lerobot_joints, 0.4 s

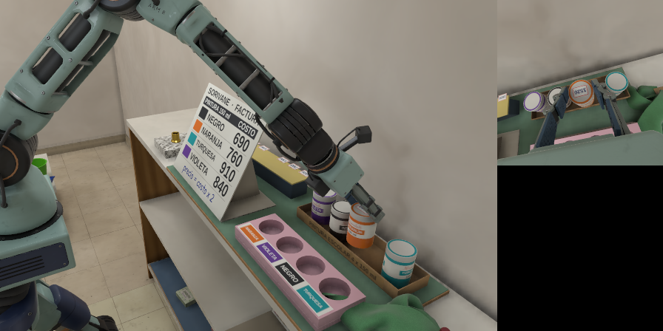R joints 14 38 -30 97 82 38 84, 634 -312 147, 67 -2 -75, -3 -100 0, 55. Torso joints 362. Base. Camera 69 -786 597, 46 76 -46, 86 -51 1
{"j1.pos": 14.2, "j2.pos": 38.2, "j3.pos": -30.1, "j4.pos": 97.0, "j5.pos": 81.8, "j6.pos": 38.0, "j7.pos": 84.4, "grip.pos": 40, "t1.pos": 361.6, "forward.pos": 0.0, "left.pos": 0.0, "turn_left.pos": 0.0}

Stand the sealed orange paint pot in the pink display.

{"j1.pos": 10.8, "j2.pos": 25.4, "j3.pos": -28.9, "j4.pos": 115.8, "j5.pos": 87.0, "j6.pos": 32.3, "j7.pos": 73.7, "grip.pos": 35, "t1.pos": 361.6, "forward.pos": 0.0, "left.pos": 0.0, "turn_left.pos": 0.0}
